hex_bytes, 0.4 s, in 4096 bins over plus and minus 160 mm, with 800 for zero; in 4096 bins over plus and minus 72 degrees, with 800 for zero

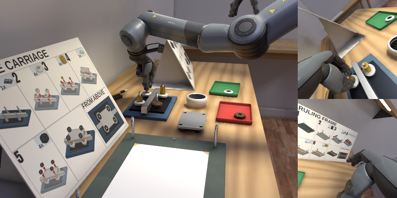R 411 102 1367, 0 100 0, -74 0 68, 96, tips 17 -13 122, 29 106 123, 6 107 125, -18 107 121. L -7 326 1065, 0 100 -1, -24 -1 -97, 11, tips 17 -33 123, 25 -60 124, 6 -60 124, -13 -42 57. Camera 395, 0 34 94, 100 0 0

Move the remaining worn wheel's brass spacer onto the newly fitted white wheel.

8008008008008008000008008008008008008008008008008008008007FB7FE87D800800800FFF800800800800800800800800800800800800
